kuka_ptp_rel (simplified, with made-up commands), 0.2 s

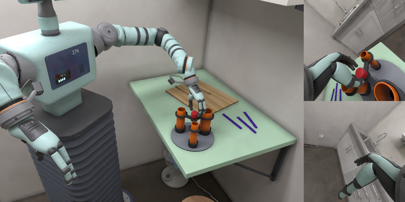R joints 49 94 -23 120 109 -91 71, 444 -342 358, 0 0 -100, 100 0 0, 81, tips 13 -10 103, 18 89 104, 3 90 105. L joints 42 75 -48 110 77 -57 43, 490 285 144, 0 -1 -100, -93 37 -1, 35, tips 13 -16 104, 20 -63 105, 5 -63 105. Torso joints 309. Base. Camera 790 -504 721, -47 70 -54, 84 55 -1

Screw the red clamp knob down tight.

L: PTP_REL {A1 2.05, A2 2.07, A3 0.87, A4 4.29, A5 -0.93, A6 -6.16, A7 12.23}
L: GRIP(46.1)
L: SET_thumb({thumb_x -0.1, thumb_y 1.1, thumb_z 0.0})
